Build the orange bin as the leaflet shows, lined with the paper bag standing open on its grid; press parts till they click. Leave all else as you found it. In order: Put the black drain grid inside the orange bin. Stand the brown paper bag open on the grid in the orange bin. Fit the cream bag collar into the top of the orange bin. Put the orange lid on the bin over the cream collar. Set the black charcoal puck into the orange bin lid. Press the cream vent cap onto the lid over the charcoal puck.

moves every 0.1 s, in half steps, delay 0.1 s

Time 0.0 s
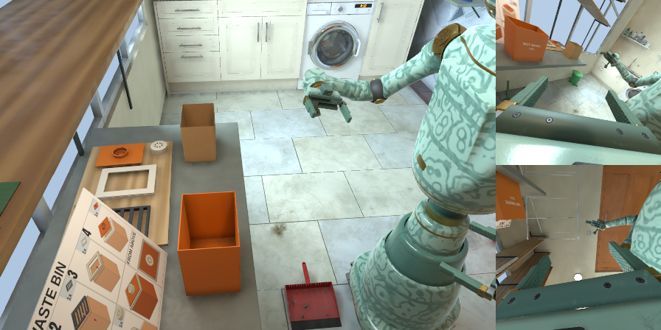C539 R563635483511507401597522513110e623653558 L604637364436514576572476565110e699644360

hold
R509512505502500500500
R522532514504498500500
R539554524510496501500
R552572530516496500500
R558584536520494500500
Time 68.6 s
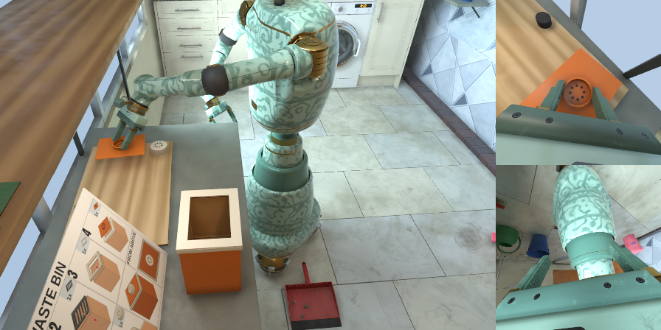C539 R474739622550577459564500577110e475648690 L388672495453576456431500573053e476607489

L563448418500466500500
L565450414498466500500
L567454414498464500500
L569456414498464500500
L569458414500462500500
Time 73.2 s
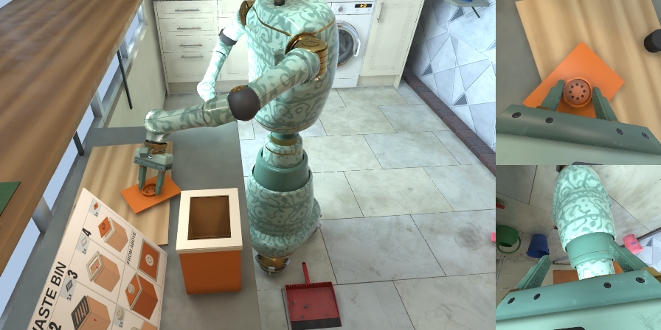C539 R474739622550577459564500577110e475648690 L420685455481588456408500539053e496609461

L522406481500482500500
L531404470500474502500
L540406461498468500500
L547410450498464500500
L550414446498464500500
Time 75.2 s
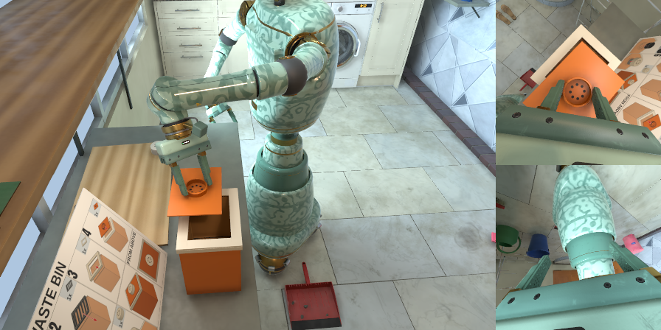C539 R474739622550577459564500577110e475648690 L469635401526589462417500444053e522585448

hold
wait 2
L500500502
hold
L500500502
hold
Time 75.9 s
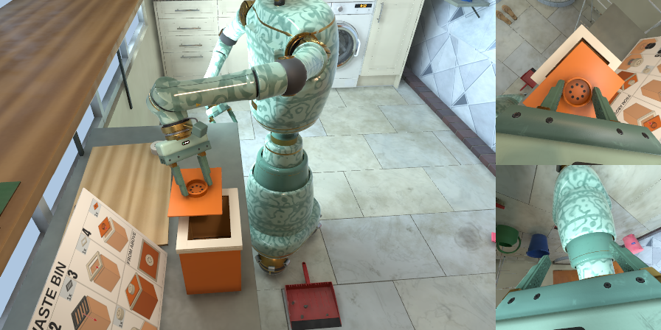C539 R474739622550577459564500577110e475648690 L469635401526588461417500444053e522585448

hold
L514506484503500506500
L526514467505498509500
L535522456508498513500
L531522458508500513500
L523522471505500509500
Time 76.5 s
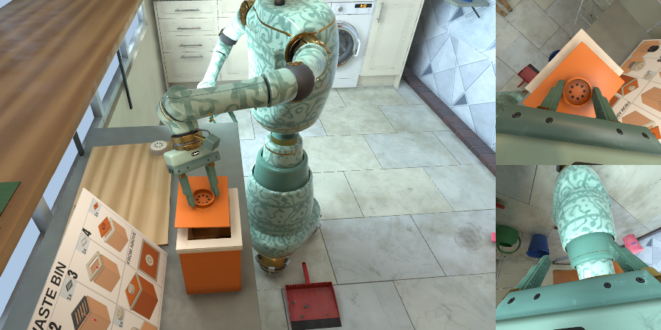C539 R474739622550577459564500577110e475648690 L475639394519592466418496443053e528589445

L514522484
L511516491
L511508491
L509502493500500498500
L506502497498500496500
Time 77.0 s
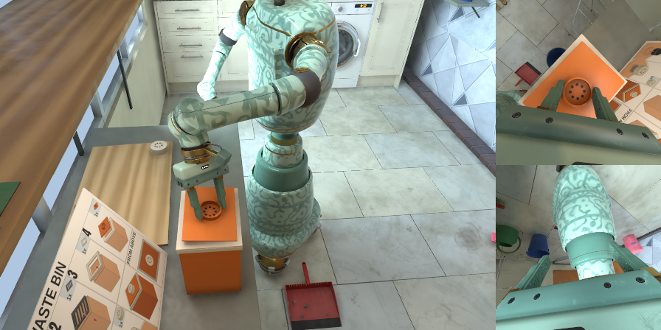C539 R474739622550577459564500577110e475648690 L477643390518593467418495443053e531591444

L502504500495500493500
L498508500493500489500
L496512500493500489500
L496514502493500491500
L498508502495500494500
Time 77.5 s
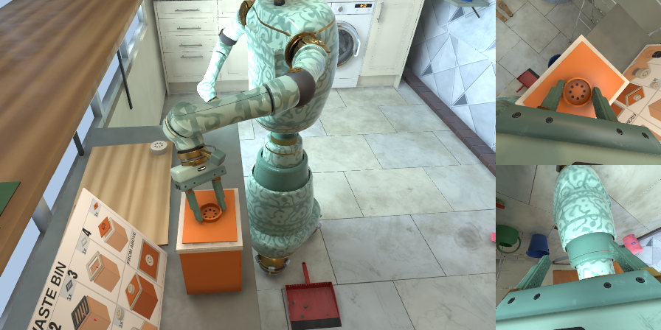C539 R474739622550577459564500577110e475648690 L477645391525589462418499443053e528591445

hold
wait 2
L502510500
L502516500502500502500
L502522500
L502528500
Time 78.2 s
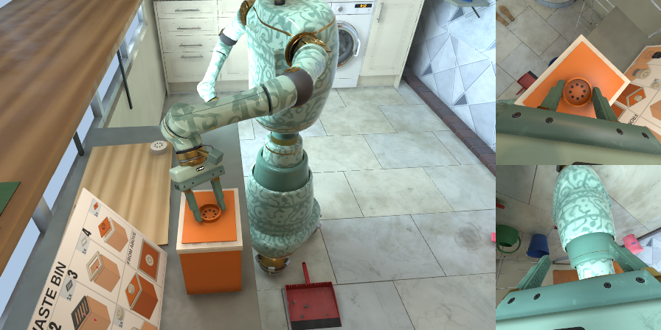C539 R474739622550577459564500577110e475648690 L477645391526588461418499443053e526592445

hold
hold
hold
L502514502504500502523
L500504502502500500500
L500502504
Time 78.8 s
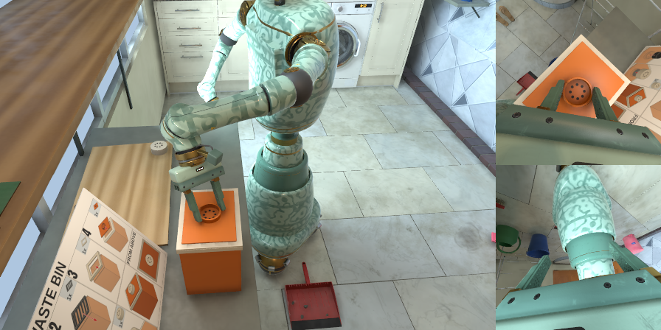C539 R474739622550577459564500577110e475648690 L476645391527588461418500443075e526592445

hold
hold
hold
hold
L502484502
L502468504
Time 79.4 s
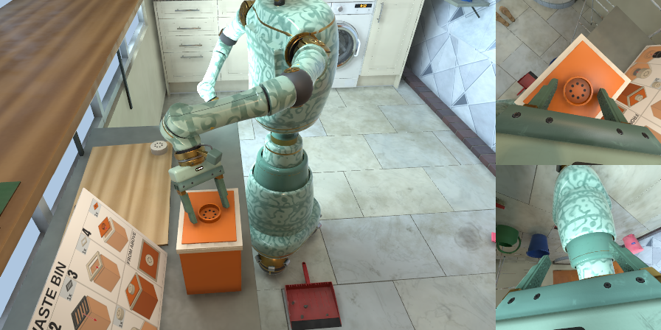C539 R474739622550577459564500577110e475648690 L477645391527588461418500443076e526592445

L508456517
L512456531
L512464533
L509474527e520478502
L506486515
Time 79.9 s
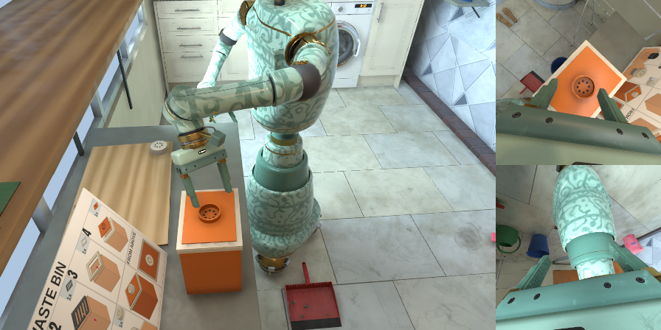C539 R474739622550577459564500577110e475648690 L479635397526588461418499443076e532586445

hold
L502500502
hold
hold
B500500499
B500500491
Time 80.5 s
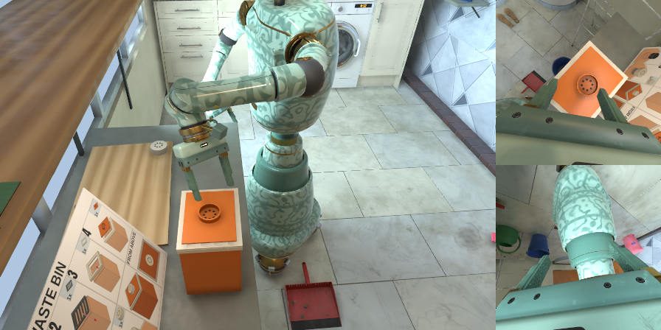C539 R474739622550577459564500577110e475648690 L479634398527588461418500443076e532585445

B500500477
B500500461
B500500446
B500500435
B500500429
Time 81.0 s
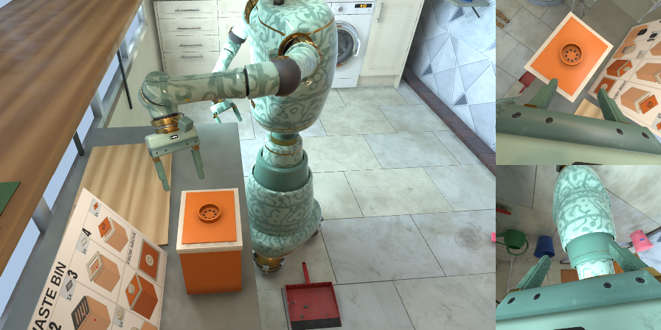C539 R481739632543577452575500567110e492648699 L452634409520588458410500456076e512585448

B500500428
B500500431
B500500437
B500500448
B500500462
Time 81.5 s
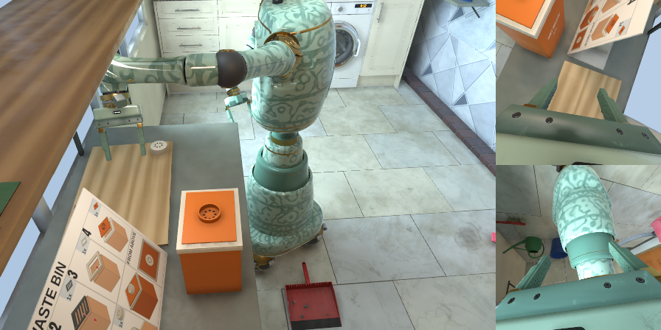C539 R494739644531577444588500547110e521648707 L414634435510588454402500478076e481585459

B500500479
hold
hold
hold
hold
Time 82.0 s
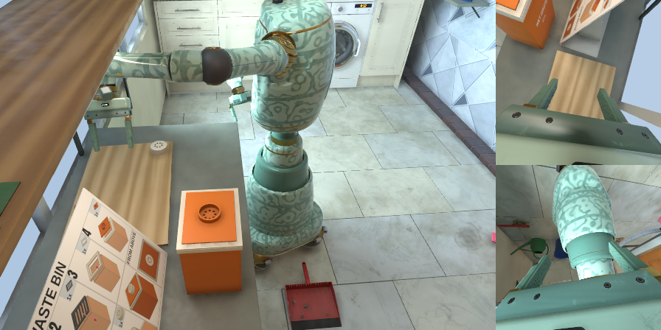C539 R497739646529577442590500544110e526648707 L409634439508588454402500482076e477585461

hold
L490504501498508500500
L478510500496520500497
L462522500494530501500
L450532502492536501496
L442542501492538501500
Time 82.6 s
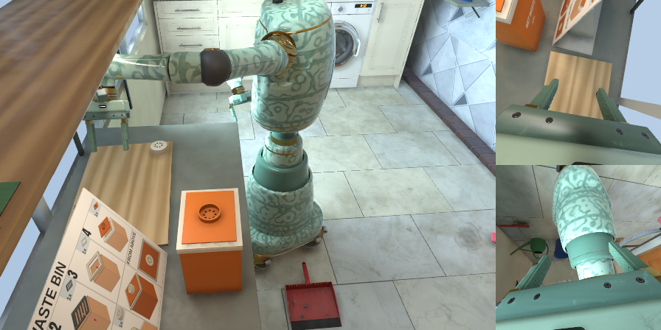C539 R497739646529577443590500544110e526648707 L403638440501587450400500497070e474587462

L439544499492540503497
L439548499490540503500
L443550498491540505497
L445550498491540505500
L447552496493540505500
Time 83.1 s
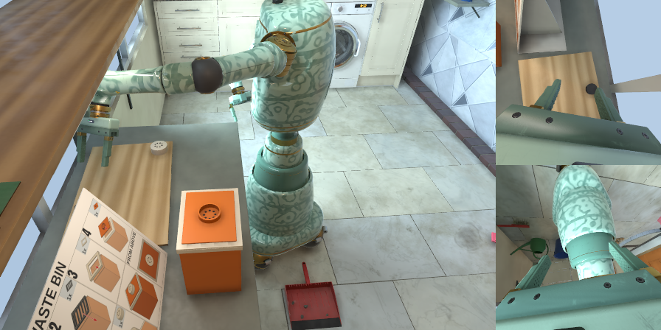C539 R497739646529577443590500544110e526648707 L388650439481582446405499532064e470595464

L451552495493540505500
L455552495493540505500
L459554495493540505500
L463554496493540505500
L467556496493540507500
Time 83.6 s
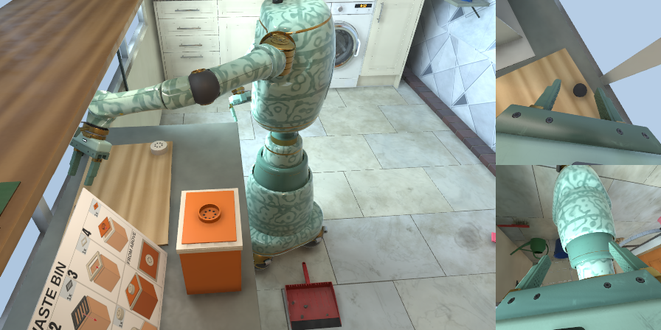C539 R497739646529577443590500544110e526648707 L376664438461578451422500563064e468604465

L473554497495538507500
L484550498496532504500
L492538497496524502500
L496520498498514502500
hold
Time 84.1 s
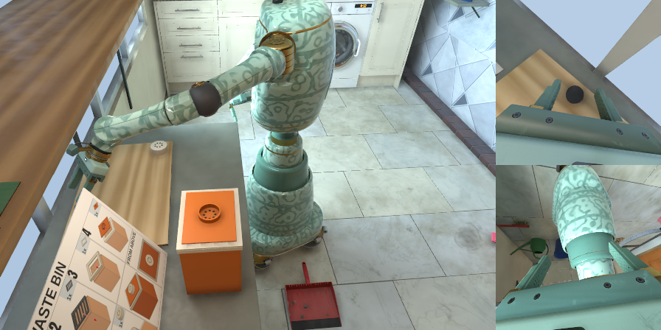C539 R497739646529577443590500544110e526648707 L371676437446575461441500581064e469611465

hold
L500524500
L498548500
L498556500
L498546502
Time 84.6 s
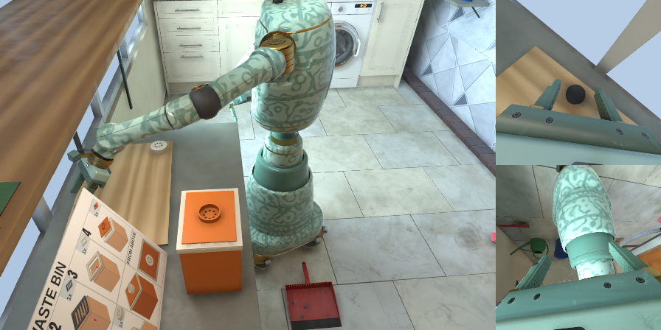C539 R497739646529577443590500544110e526648707 L371681437445574462443500582064e468614466

L500526500
hold
hold
hold
L502498500500500500473
hold
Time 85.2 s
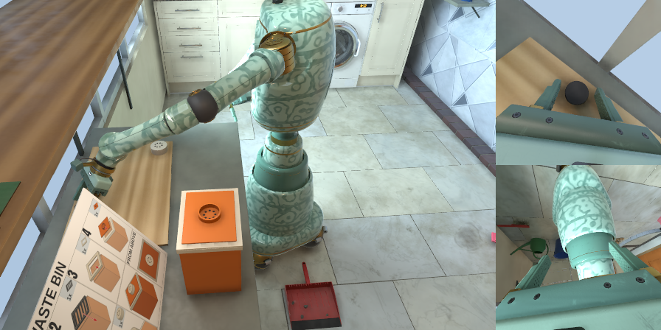C539 R497739646529577443590500544110e526648707 L370688437445574462443500582064e466618469

hold
L500500500
hold
hold
L500472498500496498500
L502444496498492496500
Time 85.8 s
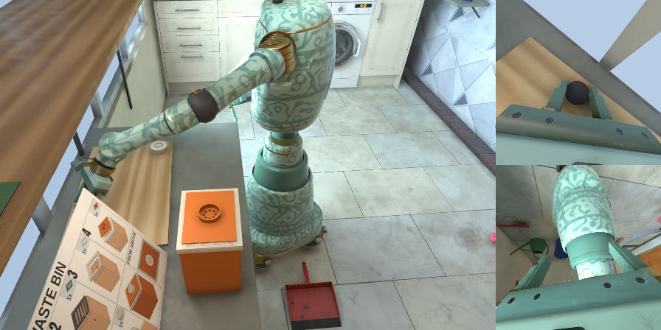C539 R497739646529577443590500544110e526648707 L370686437446575461442500582042e466617468

L507414491497482494500
L513400490497470492500e492438501
L523392493497464490500
L534392498497462492500
L548396501497462494500
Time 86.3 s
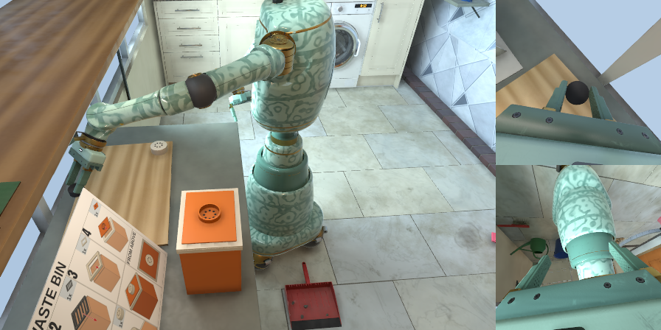C539 R497739646529577442590500544110e526648707 L375662436461576448424506565042e466602467

L559398501498464498500
L568406500500468502500
L578412499500472504500
L584422493501474506500
L583432491501478508500
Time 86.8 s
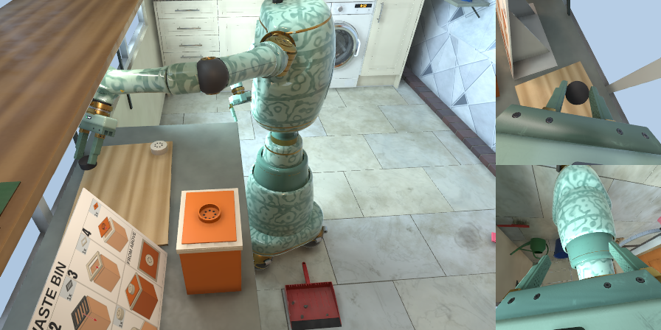C539 R497739646529577442590500544110e526648707 L393638436475575439410504543042e478590459

L569452488499482508500
L551468488499486506500
L527486493
hold
hold
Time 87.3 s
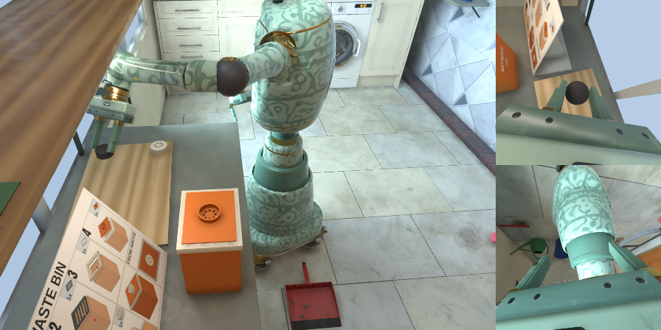C539 R497739646529577442590500544110e526648707 L404631434477574437406500534042e487589454

hold
B500500504
B500500515
B500500531
B500500547
B500500559
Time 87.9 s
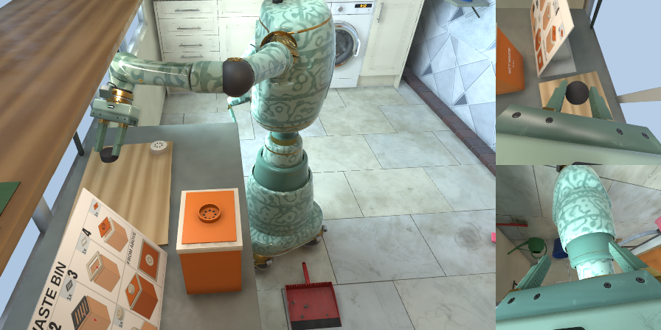C539 R494739644531577444588500548110e520648707 L410631428480574436405500530042e492588451

B500500568
B500500572
B500500572
B500500567
B500500558
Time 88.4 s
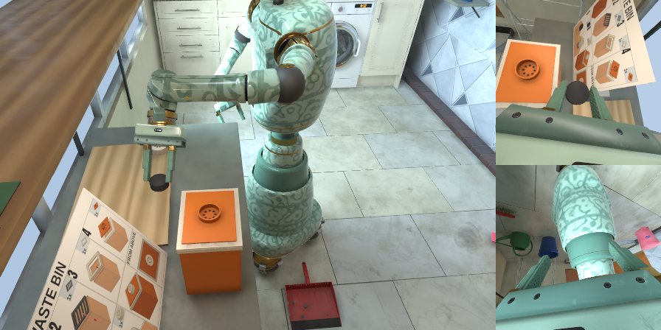C539 R479739630545577454572500569110e486648696 L455631399497574433400500504042e531589443

B500500545
B500500529
B500500513
hold
hold
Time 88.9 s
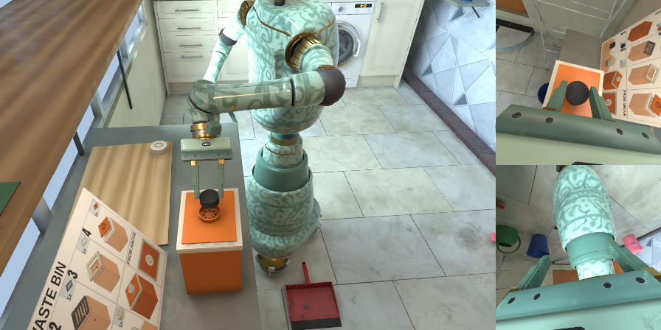C539 R474739622550577460563500577110e475648690 L477631390505574433400500492042e544589443

hold
hold
L500512500510500501500
L498526500518500502500
L496532498522500501500
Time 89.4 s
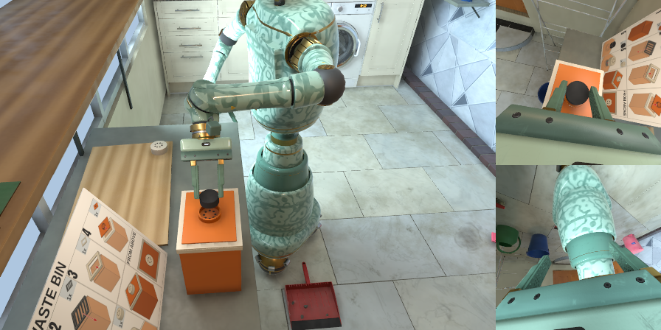C539 R474739622550577459564500577110e475648690 L476632390505576435400500492042e544589443

L498528498518500502500
L500524498512500503500
L502518498
L502510496
L501504494498500498500
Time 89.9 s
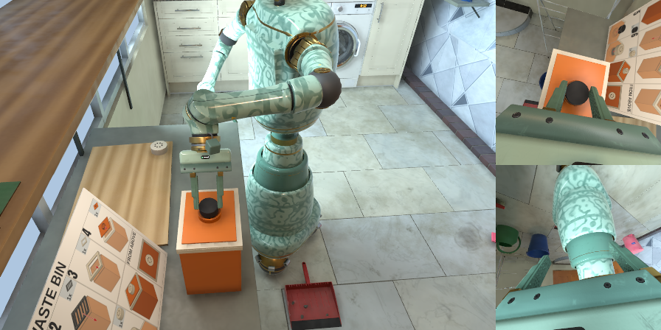C539 R474739622550577459564500577110e475648690 L476639390504584446400500492042e542591442

L500500496494500499500
L500502500490500499500
L500504502484500500500
L500506504480500498500
L500510504482500500500
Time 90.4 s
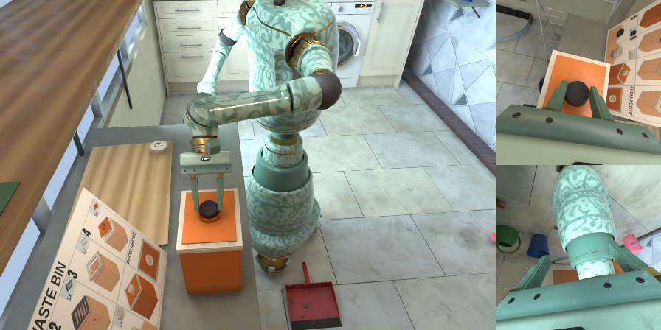C539 R474739622550577459564500577110e475648690 L476640389505579438400500492042e543592442

L500512504490500499500
L500510504
L500504502
hold
hold
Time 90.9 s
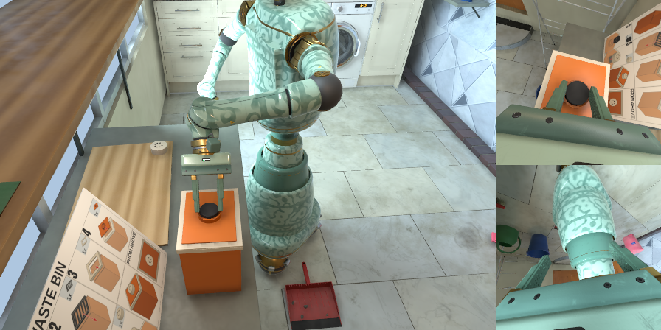C539 R474739622550577459564500577110e475648690 L476642390505574433400500492042e543592442

L500504500502502500522
hold
L502502500500500500500
hold
hold
hold
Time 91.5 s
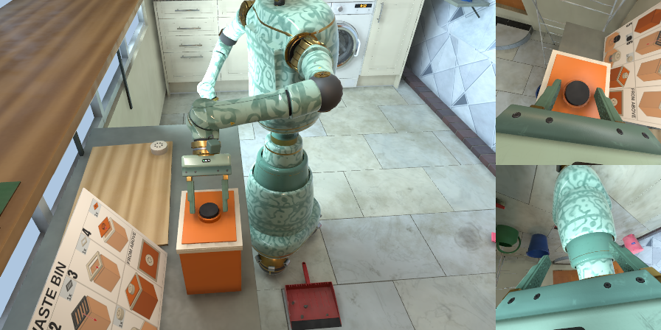C539 R474739622550577459564500577110e475648690 L476642390505574433400500492064e543593442

hold
L498476502
L495456509502502500505
L483454530504508500500
L470468554508512501509
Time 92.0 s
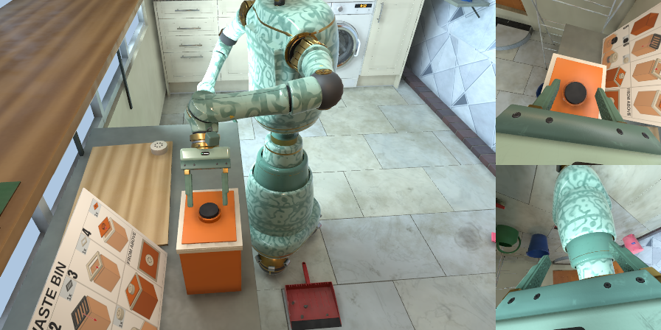C539 R474739622550577459564500577110e475648690 L475637391504575434400500494069e543591442

L456486577510518501500
L448502594512522501506
L447516603512524499500e474488505
L449522604514524498500e470490505
L449526604514526498500e468494506
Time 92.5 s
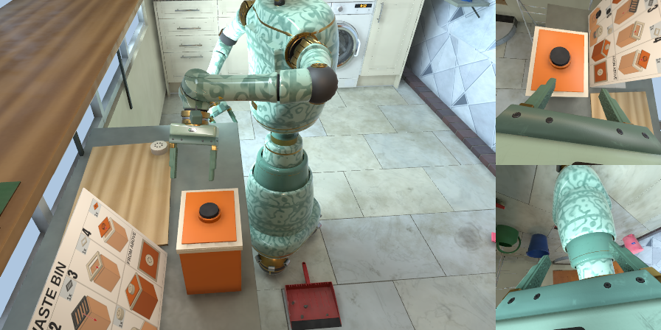C539 R474739622550577459564500577110e475648690 L463636413493580441401500512082e540588443

L451530604512524499500e462500506
L451532604510524499500e457498509
L453534602510524497500
L453534604510524497500
L455536602510524497500
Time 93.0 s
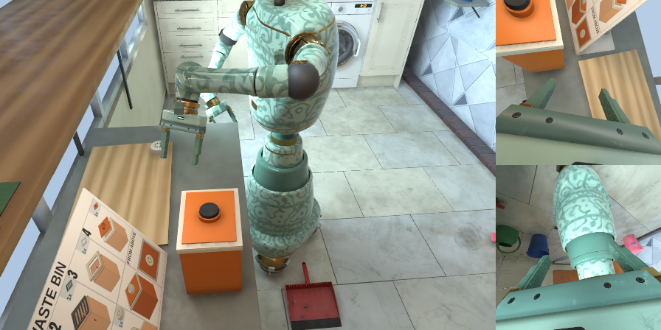C539 R474739622550577459564500577110e475648690 L450644440483586451406500533082e529587445

L455538602510524497500
L457538601510524497500
L457538601508524497500
L455540602508524497500
L455542600508522497500
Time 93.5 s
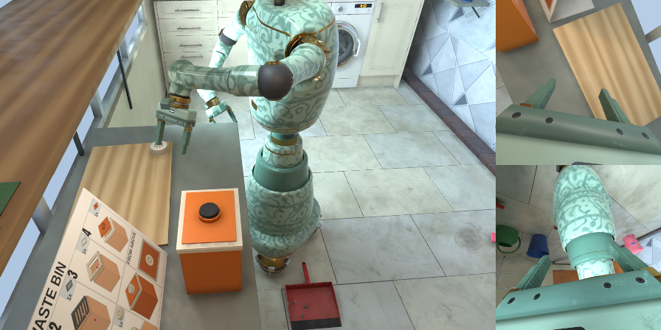C539 R474739622550577459564500577110e475648690 L437655469476590463416500554082e510591452

L455542600506522495500e430518542
L455542600506524495500e433518546
L457542597506522497500e435522550
L456546596506522497500
L454546594506524497500
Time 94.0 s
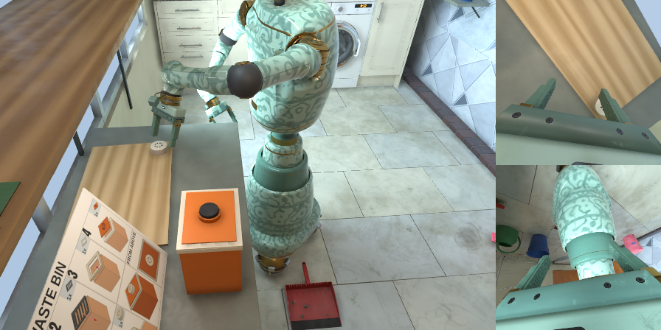C539 R474739622550577459564500577110e475648690 L426666495474592472428500569082e493596464

L454548590504524498500
L457548585504522498500
L467546566504518498500
L477536543502514498500
L488522519502510500500
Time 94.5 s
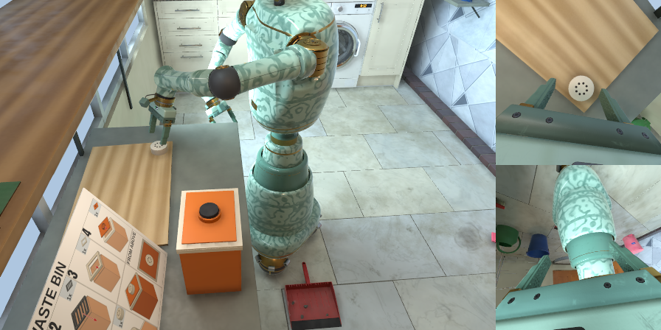C539 R474739622550577459564500577110e475648690 L416678514472594479441500581082e482605478

hold
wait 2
L500498500
hold
L502510500
L502534500
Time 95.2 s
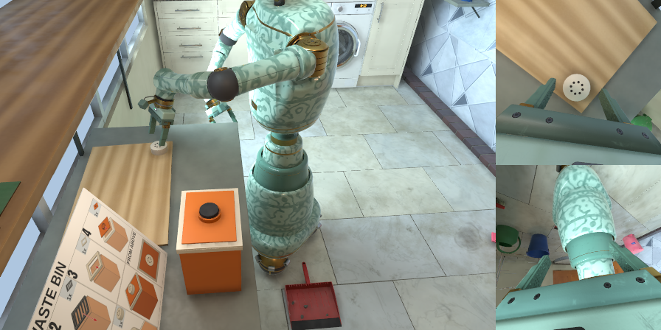C539 R474739622550577459564500577110e475648690 L415679514472594481443500582082e481607478

L502550502
L502554502
L502540500
hold
L500502500
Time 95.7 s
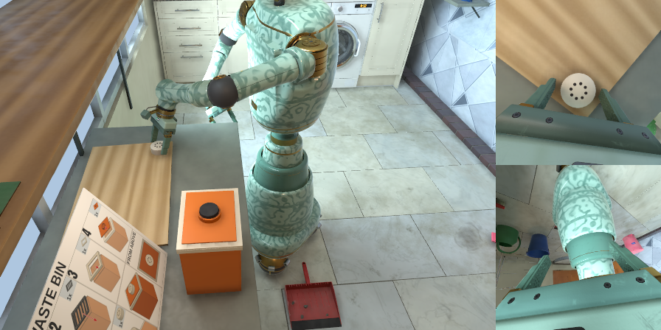C539 R474739622550577459564500577110e475648690 L415690514472594481443500582082e481613480

hold
L500500500500500500473
hold
hold
hold
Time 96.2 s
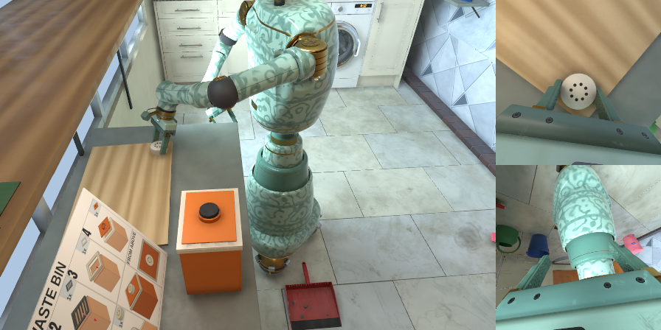C539 R474739622550577459564500577110e475648690 L415691514472594481443500582059e481613480

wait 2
L504472498
L507442489
L516422468500496498500
L528420445500494496500
L536424425500492496500
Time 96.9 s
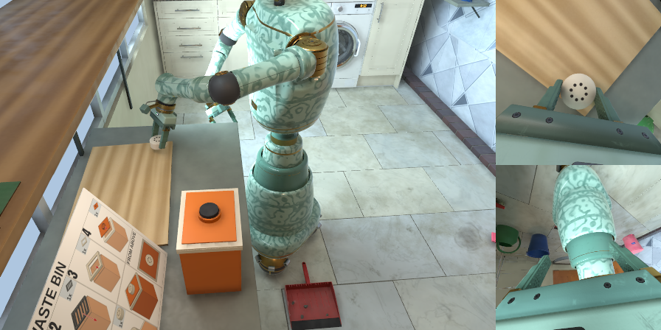C539 R474739622550577459564500577110e475648690 L418679510472594480442500581059e485604473

L541430415500492496500
L542438411500490496500
L544442408500490496500
L544446404500490498500
L546448404500488498500
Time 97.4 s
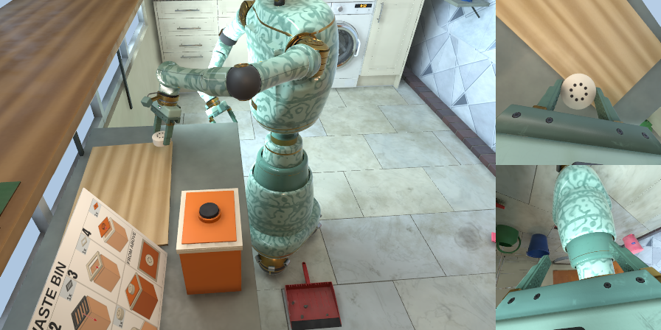C539 R474739622550577459564500577110e475648690 L427663490476595478436501577059e497595461

L545450402500488498500
L545452402500488498500
L545454402500488498500
L545456400500488498500e568480474
L545458400500488498500
